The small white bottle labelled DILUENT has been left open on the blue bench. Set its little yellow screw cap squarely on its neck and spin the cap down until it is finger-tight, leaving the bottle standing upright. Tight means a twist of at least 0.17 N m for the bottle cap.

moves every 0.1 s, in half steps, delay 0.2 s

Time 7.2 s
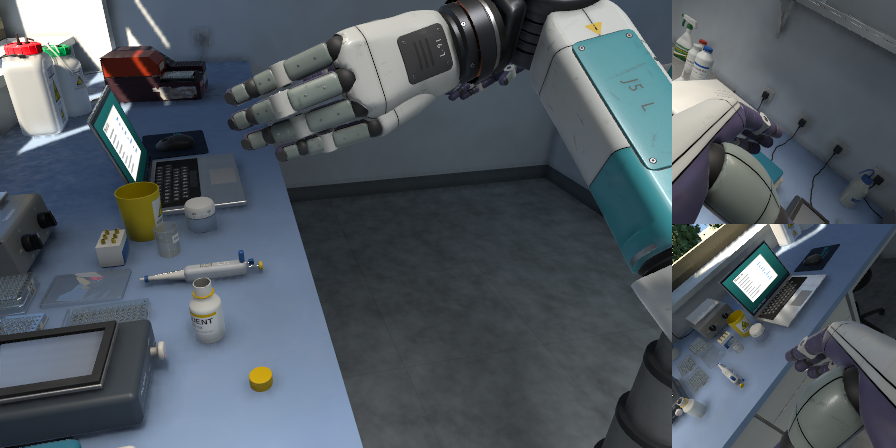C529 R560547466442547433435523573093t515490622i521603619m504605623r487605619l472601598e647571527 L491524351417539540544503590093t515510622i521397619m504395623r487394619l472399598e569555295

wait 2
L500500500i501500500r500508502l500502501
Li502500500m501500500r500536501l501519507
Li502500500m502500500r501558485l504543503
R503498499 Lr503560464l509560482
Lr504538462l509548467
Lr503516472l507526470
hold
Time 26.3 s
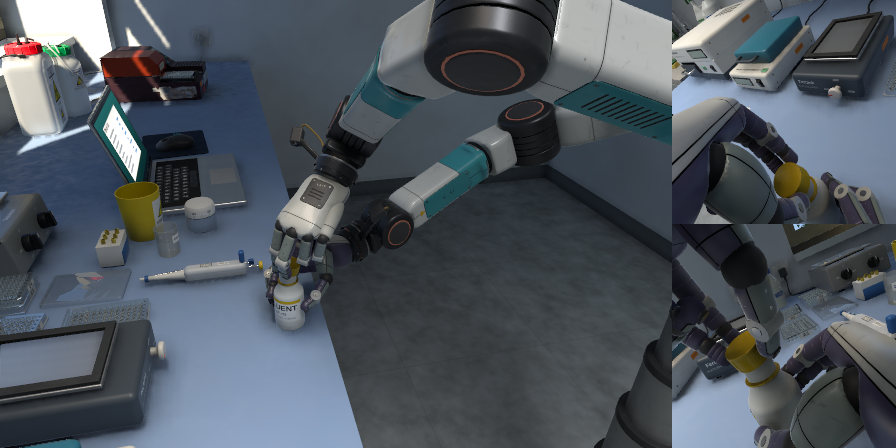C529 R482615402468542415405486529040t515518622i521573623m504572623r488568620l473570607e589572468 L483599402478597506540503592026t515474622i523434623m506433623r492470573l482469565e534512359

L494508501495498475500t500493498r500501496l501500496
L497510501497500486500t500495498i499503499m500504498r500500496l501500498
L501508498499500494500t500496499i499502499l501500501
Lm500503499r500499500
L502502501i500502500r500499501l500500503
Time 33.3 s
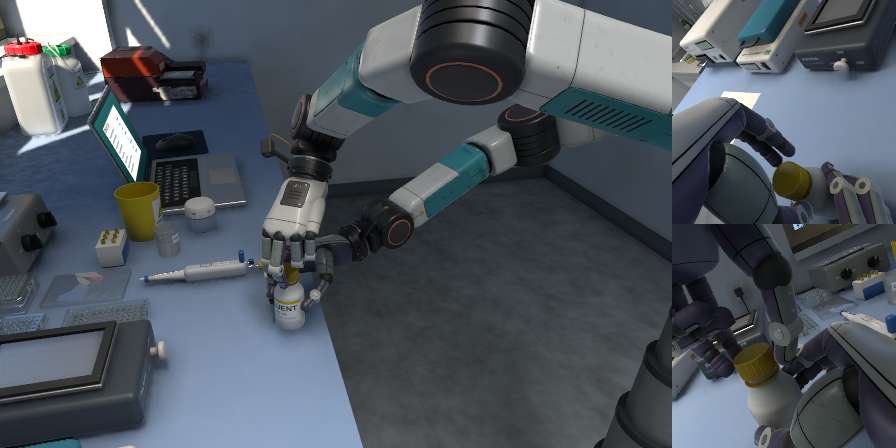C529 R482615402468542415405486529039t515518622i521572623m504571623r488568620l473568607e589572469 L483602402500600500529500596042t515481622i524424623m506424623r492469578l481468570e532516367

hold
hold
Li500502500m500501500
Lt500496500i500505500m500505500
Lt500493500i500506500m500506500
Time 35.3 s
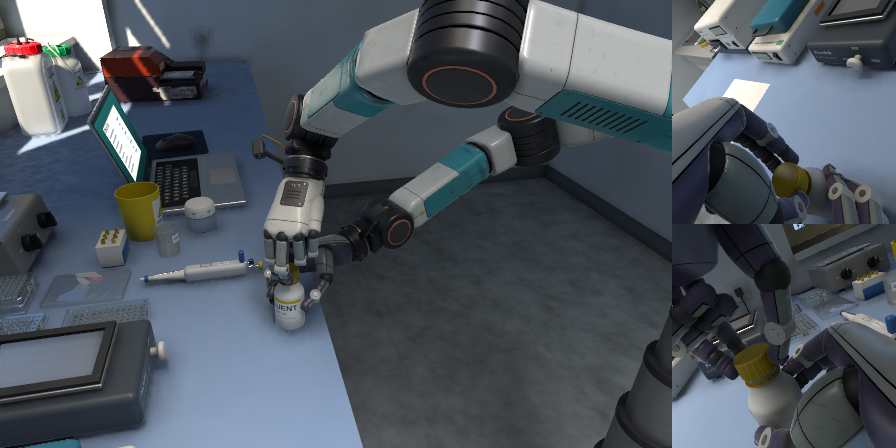C529 R482615402468542415405486529039t515518622i521572623m504571623r488568620l473568607e589572469 L483602402500600500523500597024t515473621i524435623m506434623r492470571l484469562e532517368

L501500498500570500500t502472489i498516496m500516494r500501496l501499498
L500500500500586500500t501473489r500500496
L503500499500594500500l500499499
L503500499500596500500i497514496r500500497
L501500498501596498500
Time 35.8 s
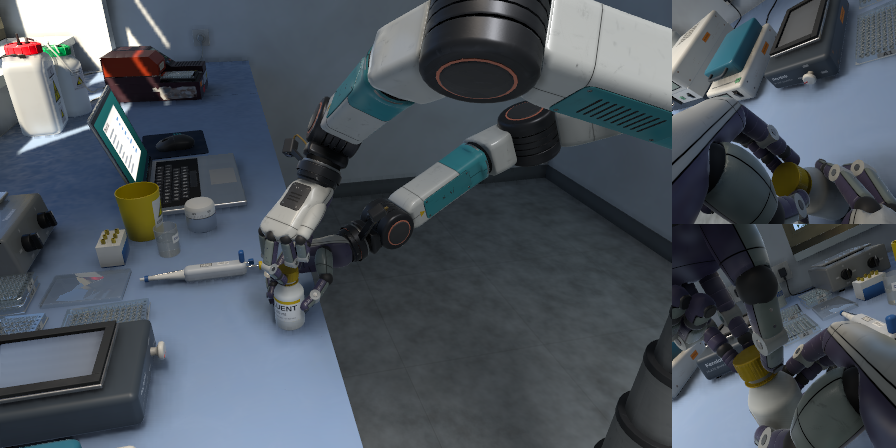C529 R482615402468542415405486529039t515518622i521572623m504571623r488568620l473568607e589572469 L483602402500600499567500574022t516473621i525437623m506434623r492472566l484469558e534513358

L501500498501596498500
L501500498503596499500
L501500498503596499500
Rt501532489 L501500498500578500500
L501500498500556500500e510484492
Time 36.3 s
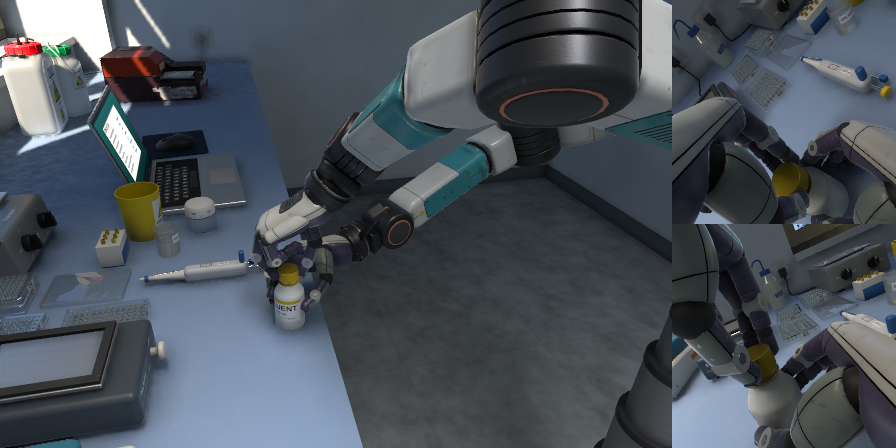C529 R482615402468542415405486529039t515518622i521572623m504571623r488568620l473568607e589572469 L483602402500600500599500490022t516472621i524437623m506434623r492472565l483469557e539513335

L501500498501544498500e507466514
L499500497501538498500t500472489r500499498
L498500496500538500500e501486510
L498500499500538500500
L500500500500538500500
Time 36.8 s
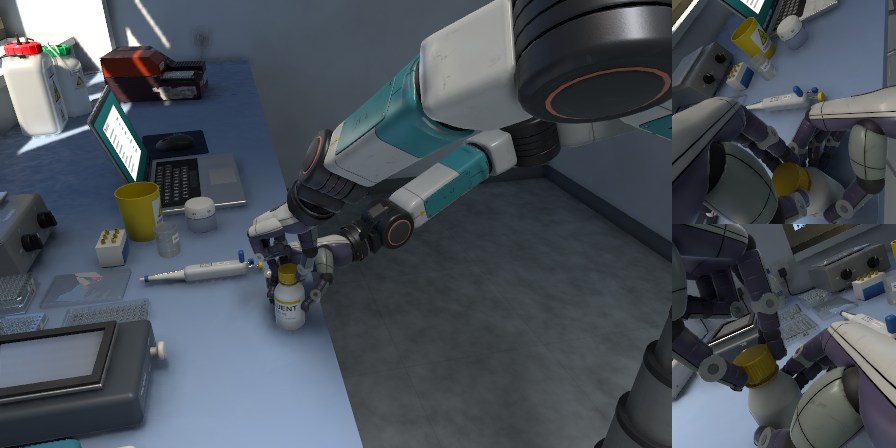C529 R482615402468542415405486529039t515518622i521572623m504571623r488567620l473568607e589572469 L483602402500600500578500438022t517472621i524436623m506434623r492472564l483469557e543509331

L499500497500540500500t497473489r499500499
L499500497500542500500
L501500498500548500500t495473488m500514494
L501500498500552500500e491540499
L501500498500550500500t493473488e489518514
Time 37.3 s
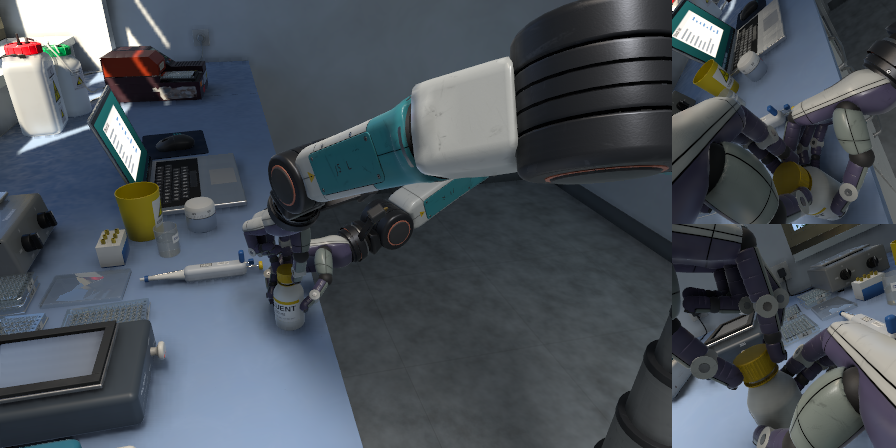C529 R482615402468543416405486529039t516518622i521572623m504570622r488567620l473568607e589572468 L483602402500600500551500414021t519472621i524436623m506435623r492471564l483469557e542521324

Rt498533488i499484497m500493498r501497500 L503500499500542500500
L502500501500526500500t491474488e490506515
L501500498500512500500
hold
Lt491474488
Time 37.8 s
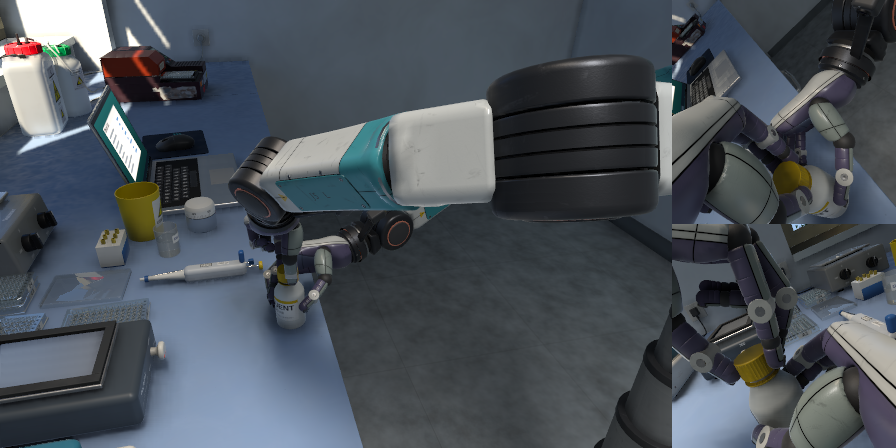C529 R482616402467542415405486529037t517518622i521570623m504570622r488567620l473568607e589572468 L483602402500600500515500401021t520472621i524435623m506435623r492471564l483469557e540527326

L499500497499502502500
L499500497499522502500t490474488
Rt496532488m500492498r500497499 L501500498499544502500e483508530
L500500500498538499500
hold
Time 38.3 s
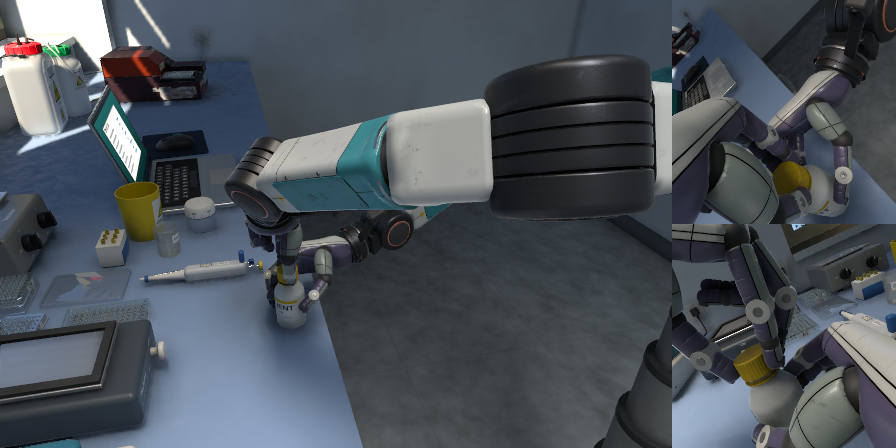C529 R482615402467542415405486529037t517518622i520570623m504570622r488567620l473568607e589572468 L483602402500600501507501400022t519472621i524435623m506435623r492471564l483469557e539528327

Rt496531489i500486497r500493498 Lt493474489i498517495
L500500496499502502500
hold
Rt496533488i500485497 Lt494472488i497518495m500515494
Rt497537485i500483496m501491498 L499500497497506501500t495468485i497520494m500517493
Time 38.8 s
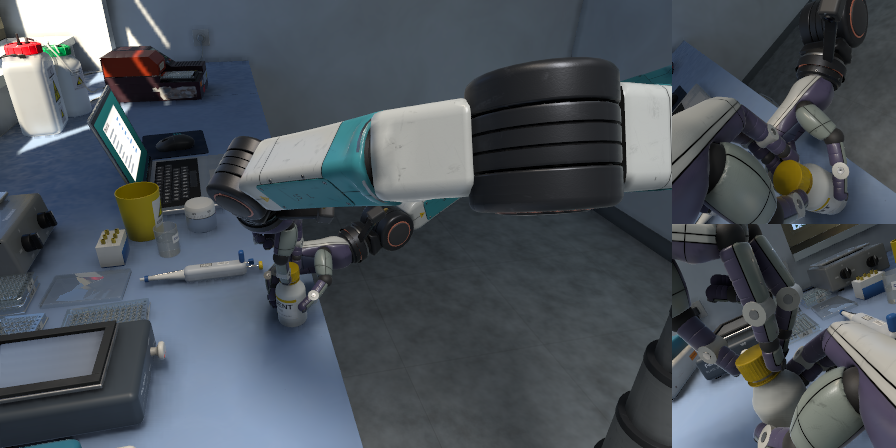C529 R482615402467542415405486529035t516520622i520569623m504569622r488568620l473568607e589572468 L483602402500600501491501400022t515472621i524435623m506435623r492471564l483469557e537528331

L499500497497512501500
L501500498497524501500
Rr501493498 L501500498497534501500e486482543
Ri500483496 L499500497497526501500
L499500497497512501500
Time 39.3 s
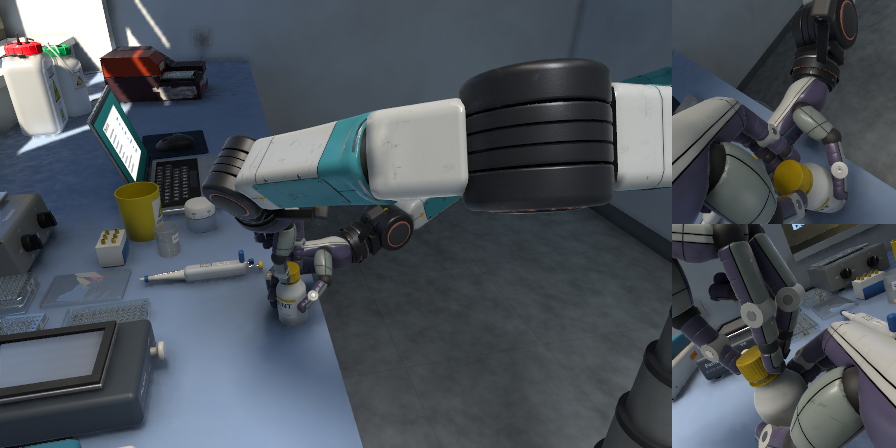C529 R482615402467542415405486529032t516521622i520569622m505567623r488568620l473568607e589572468 L483602402500600501482501402022t515472621i526435623m507435623r492471564l483469557e536528333

hold
hold
Rt499531488i500486496m500495498r500494499 Lt497471487i496517495m499513494r500500499
Rt500510497i500495499m500499499r500498500 Lt501488496i498506499m499507498
Rt501496501i500501500m500501500r500501500 Lt504501500i500499500m500501500r499500500l499500500
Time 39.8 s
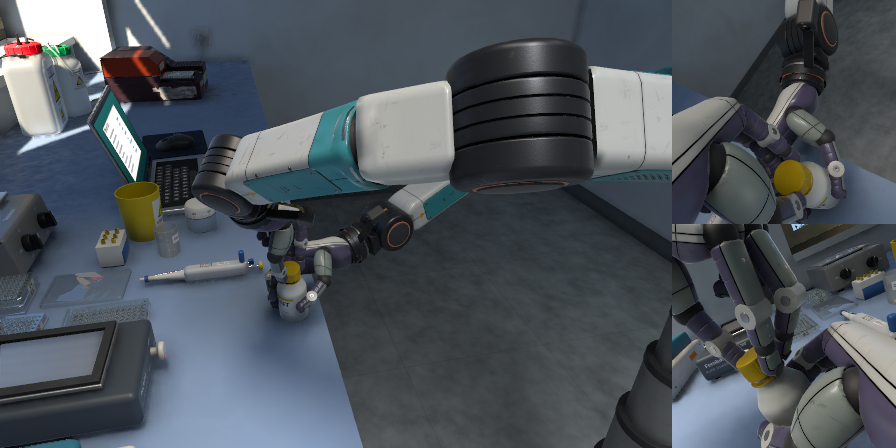C529 R482616401467542415405486530028t514524621i520568622m505565622r488567620l472568607e589573467 L483602403500600502471502404022t511472621i526436623m507435623r492471564l483469557e535527337

Ri500501500m500502500r500501500l500501500 Lr499500500l499500500
Rt501497500i500501500r500502500 Lr500500499l501500500
Rt500498500m500502500l500502500 Li498502500m499501500r500499507l501500507
Rt500497499i500502500m500502500r500503500l500503500 Lt502493499i497504499m499503499r500498513l501499514
Rt500495499i500506500m500508500r500507500l501505500 Lt502487497i497507498m499506498r500498508l500499510
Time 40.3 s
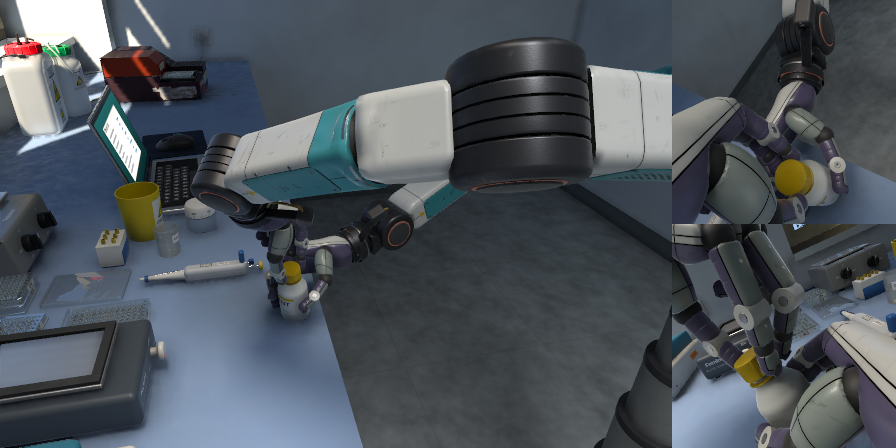C529 R482615402468542415405486529035t516519622i520570622m505568622r488569620l472569607e589572468 L483602402500600501470501405026t513474622i526433623m507433623r492471564l482469556e535527337

Rt500493500i500512500m500511500r500511500l500512499 Lt502482495i497510498m500508497r500500499l501500501
Rt500493501i500514501m500513501r500512500l500512498 Lt502482495i498511498m500508497r500501496
Ri500509500m500509500r500510499l499511498 Lm500508497r500501496l502500496
Ri500503500 Lt501484495r500501496l501500496
Rt499499500 Lt501486496i499509498m500506498r500501496l501500496
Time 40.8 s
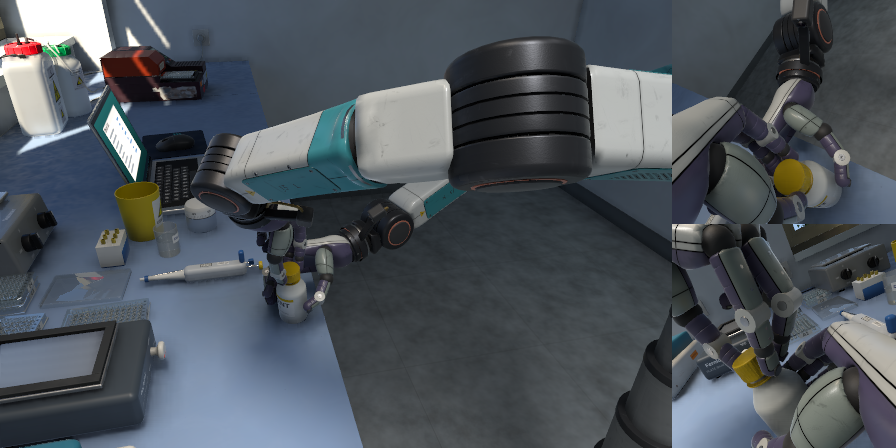C529 R482615402468542415405486529054t516512621i521582623m505580623r488580620l473580607e589572469 L483602402500600500470500405024t514472622i524433623m506434623r492470572l483469564e535527338

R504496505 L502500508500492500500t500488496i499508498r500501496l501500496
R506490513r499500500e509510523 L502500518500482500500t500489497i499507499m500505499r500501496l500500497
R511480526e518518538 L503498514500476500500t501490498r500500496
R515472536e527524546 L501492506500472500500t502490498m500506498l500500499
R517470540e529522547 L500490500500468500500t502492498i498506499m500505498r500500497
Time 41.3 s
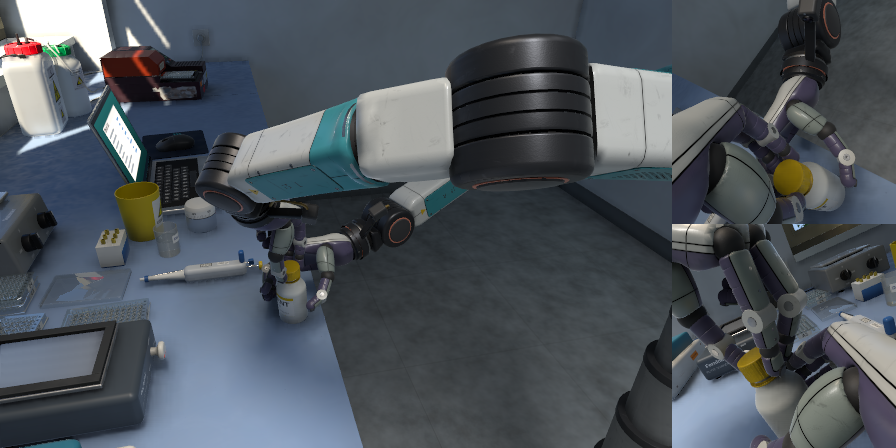C529 R483615403468542415405486529060t515510622i521585623m505584622r488586619l472586605e590573471 L483602403500600500475500403023t512472622i525434623m506434623r492472568l483469559e535526337

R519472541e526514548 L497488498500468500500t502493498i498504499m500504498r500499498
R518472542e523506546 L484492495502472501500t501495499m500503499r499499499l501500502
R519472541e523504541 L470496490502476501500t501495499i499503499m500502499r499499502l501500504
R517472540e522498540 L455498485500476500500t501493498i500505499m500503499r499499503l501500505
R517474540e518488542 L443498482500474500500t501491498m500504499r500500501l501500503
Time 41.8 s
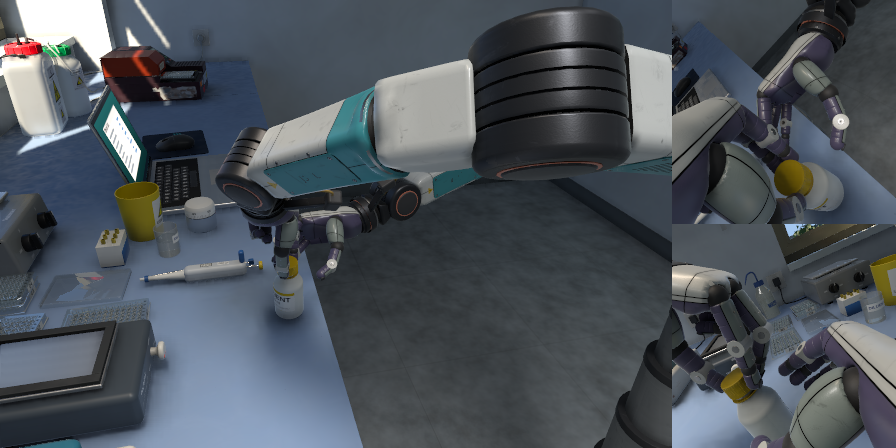C529 R487607415468543415405486529060t515510622i521585623m505584622r487586619l472586605e597578484 L482600404500600500505500400024t512473622i524433623m506434623r492471564l483469557e538522333

R517476537e515484539 L436498480499472502500t501489497i499506499m500505498r500500498l501500500
R515480531e513484532 L435498479499472502500r500500496l501500498
R512484522e508486524 L436498478500472500500
R508490517e505488518 L436498478500472500500r500500496l500500498
R503494509e503492509 L445498481499474502500
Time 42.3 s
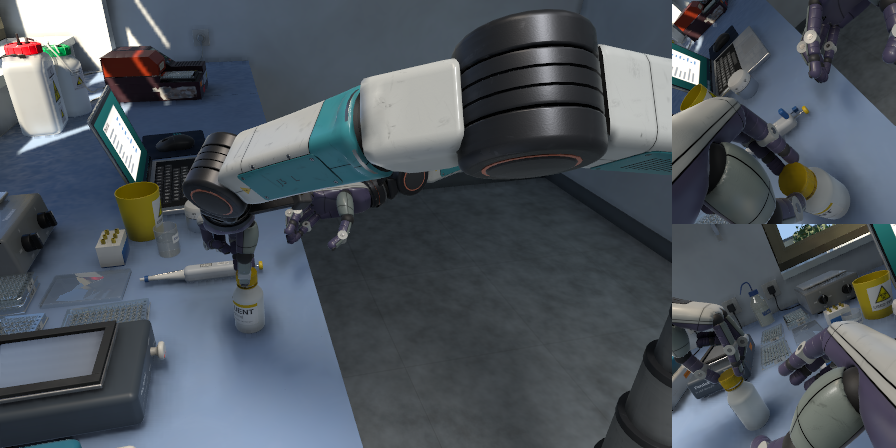C529 R491600426468542415405486529060t515510622i521585623m505584622r487586619l472586605e603575494 L466600399500600500530500405024t512473622i525434623m506434623r492471567l483469559e535523338

R502496504e501496503 L462498489501480503500
L480504494501488503500e495500516
L493510496e496496514
L499508497e497498508
Le498500503
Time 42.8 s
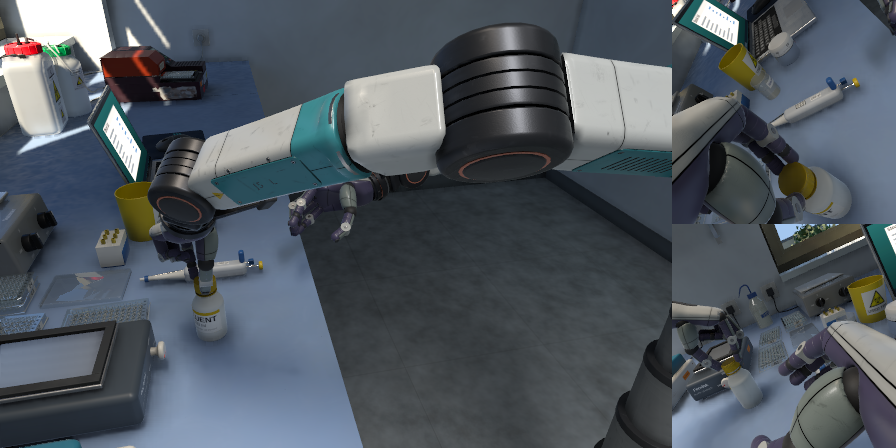C529 R492599428468542415405486529060t515510622i521585623m505584622r487586619l472586605e604574497 L453601395500600501549501413024t512472622i524434623m506434623r492471564l483469557e533526344

hold
L504508498t502489497i499507499
hold
hold
hold
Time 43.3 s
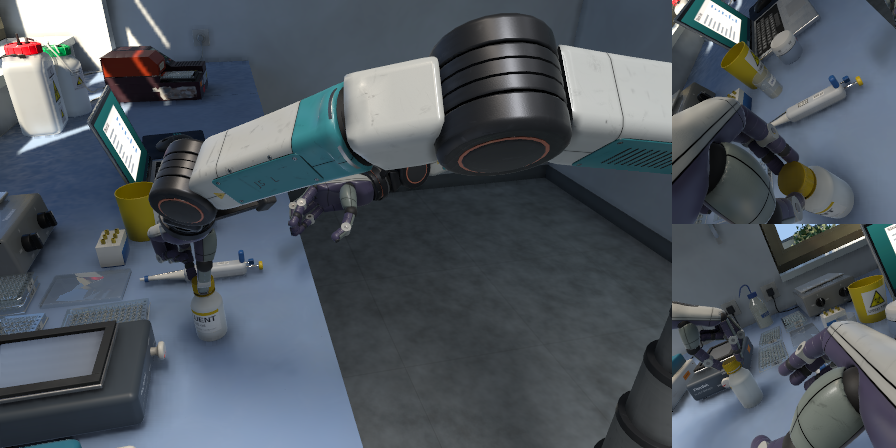C529 R492599428468542415405486529060t515510622i521585623m505584622r487586619l472586605e604574497 L453601395499600500550501413023t512472621i525433623m506434623r492471564l483469557e533525345

Lt501491498i499506499
R498500499
hold
R498498499 Lt501492498m499504499
hold
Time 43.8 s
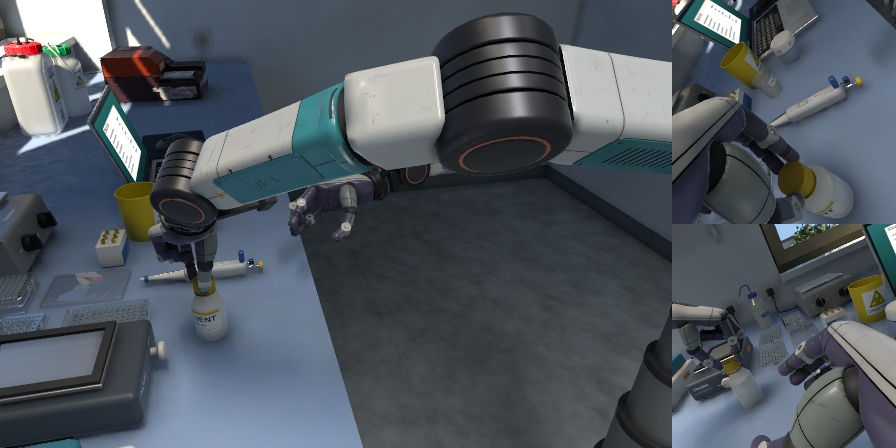C529 R492599428468542415405486529060t515510622i521585623m505584622r487586619l472586605e603574496 L453601395499600500550501413023t512472621i525433623m506434623r492471564l483469557e533525345

hold
L501504498t501495499i499503499m500503499
L502500501t500499500i500501500m501500500r500500499
L502500501t500501500i500499500r500500501
L503500499m500499500r499500500
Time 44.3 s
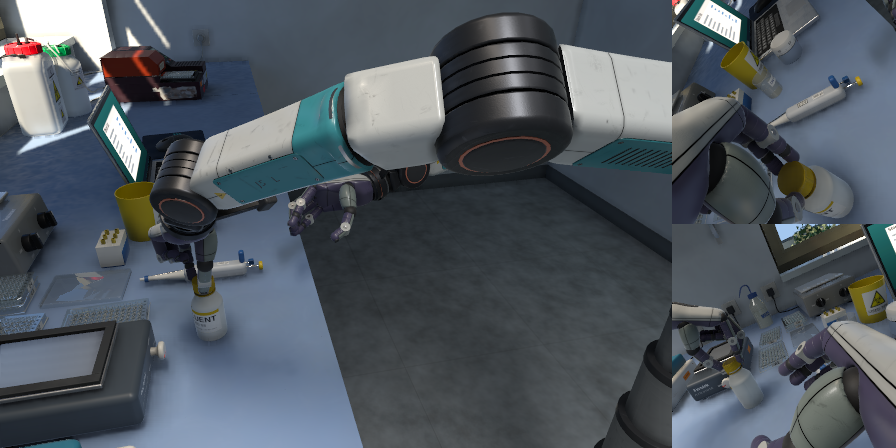C529 R492599428468542415405486529060t515510622i521585623m505584622r487586619l472586605e603574496 L453601395499600500550501413024t512472621i525433623m506434623r492471564l483469557e533525345

L501498498t500501500i500499500m500499500r500500499e498506496
L501492498t500501500i500499500m500498500r500500499e501504491
L501478498501492503500t500504500i500495500m500496500e509490479
L506460499503484507500t502507500i499491500m500493500r500499506l500500502e515470469
L513442494503478509500t502510500i499490499m500490500r499499507l500500509e527454455
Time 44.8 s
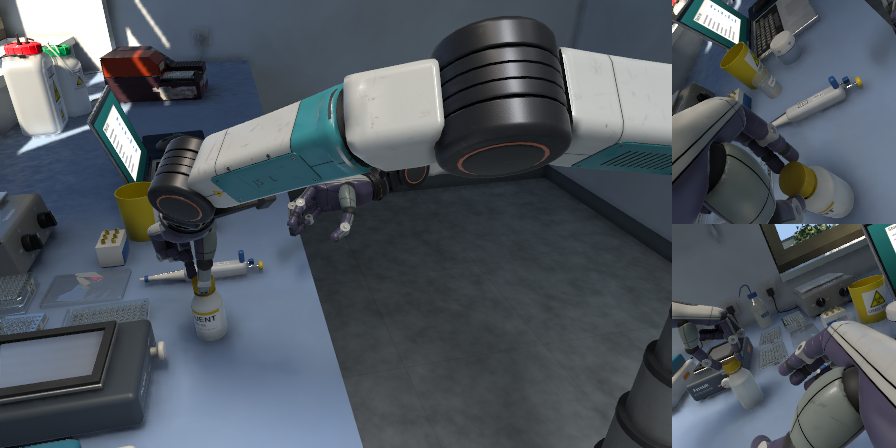C529 R492599428468542415405486529060t515510622i521585623m505584622r487586619l472586605e603573496 L453600395499600500549500413028t512474622i525431623m506432623r492471564l483469557e533525344

L520436487505474510500t502511500i499490499m500489500r499500505l500500506
L536444478506474513500t502507500r499499504l500499506
L547458471504476512500r500499503
L549468472505476510500r500499503
L542476475505476510500r500499503l500499502
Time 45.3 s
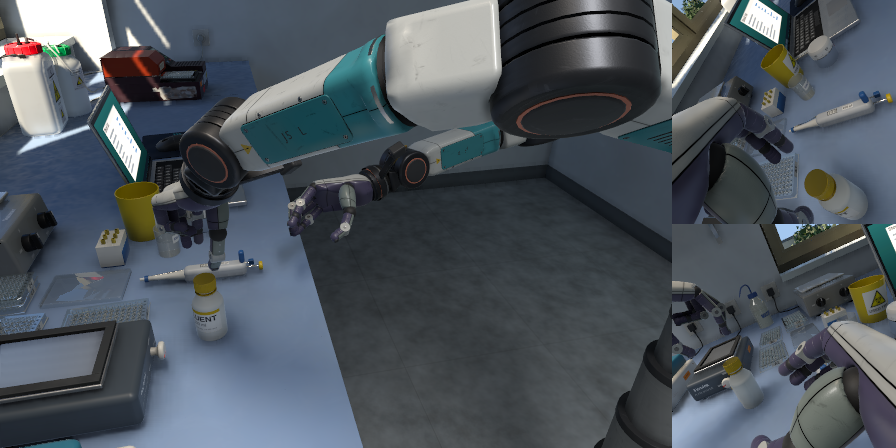C529 R492599428468542415405486529060t515510622i521585623m505584622r487586619l472586605e603573496 L457586392489599503566509426053t514486622i524418623m506419623r492470572l482469563e541511333

L533482478503478507500r500499503l500499502
L523486484501482506500l500499502
L511492490501490503500r500500502l500499505
L503498495l500500504
Ll500500502
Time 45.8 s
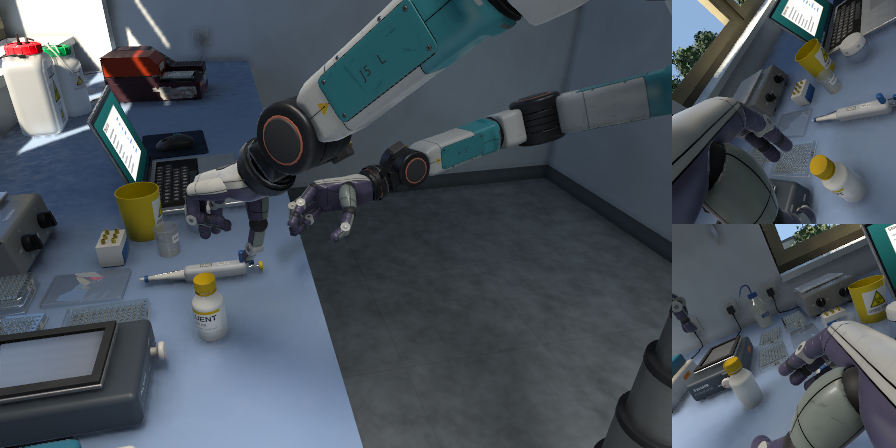C529 R492599428468542415405486529060t515510622i521585623m505584622r487586619l472586605e603573496 L467580386480598504579519441055t515487622i524417623m506418623r492469576l482468567e552489337

Ll500500501
hold
hold
hold
hold
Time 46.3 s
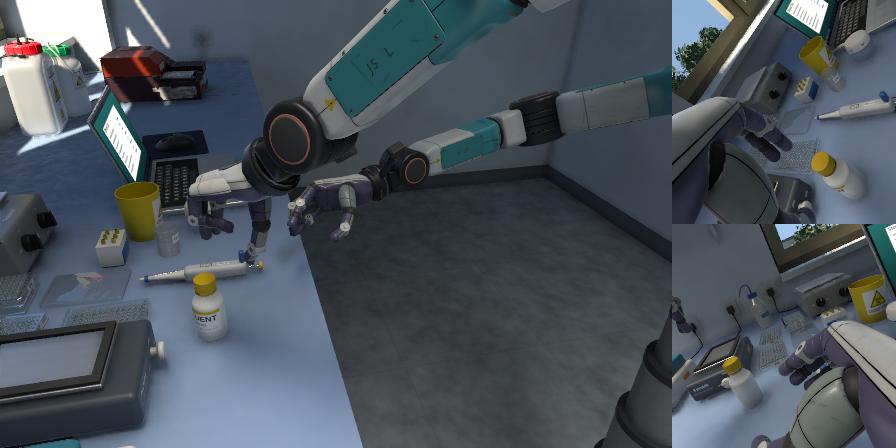C529 R492599428468542415405486529060t515510622i521585623m505584622r487586619l472586605e603574496 L467580385480598503580519442055t515487622i524417623m506418623r492469578l482468570e553488338

hold
hold
hold
hold
hold
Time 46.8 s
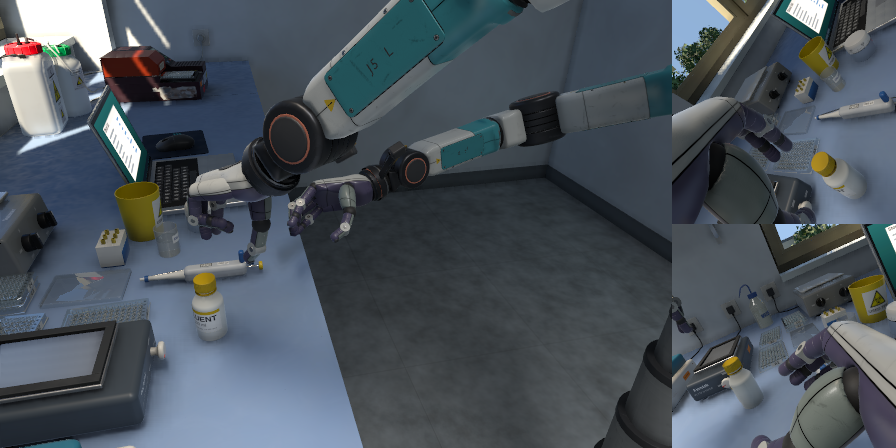C529 R492599428468542415405486529060t515510622i521585623m505584622r487586619l472586605e603574496 L467580385480598503580518442055t515487622i524417623m506418623r492469578l482468570e552488338

hold
hold
hold
hold
hold
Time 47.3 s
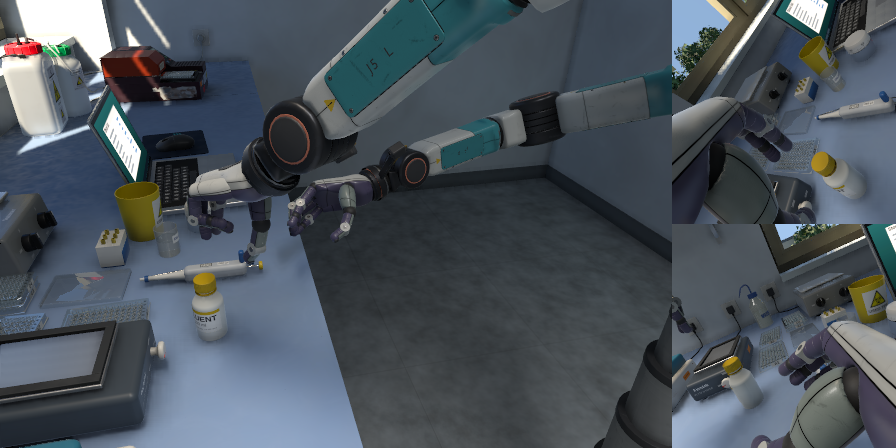C529 R492599428468542415405486529060t515510622i521585623m505584622r487586619l472586605e603574496 L467580385480598503580518442055t515487622i524417623m506418623r492469578l482468570e552488338

done
